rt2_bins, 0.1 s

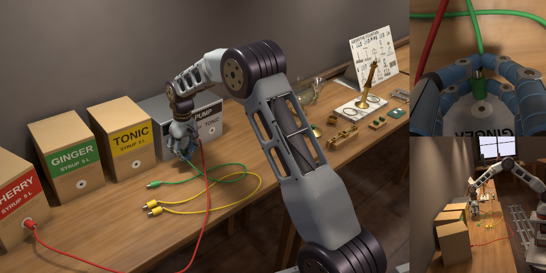R 444 -606 934, -1 3 -100, 96 27 0, 0, tips 18 -1 145, 18 10 146, -18 16 146, -18 -14 145. Base. Camera 659 304 1682, -24 -77 -58, -95 30 0

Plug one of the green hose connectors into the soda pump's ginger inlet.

0 129 127 128 128 128 128 255 128 128 128 128 128 128 128 128 128 128 128 128 128 128 128
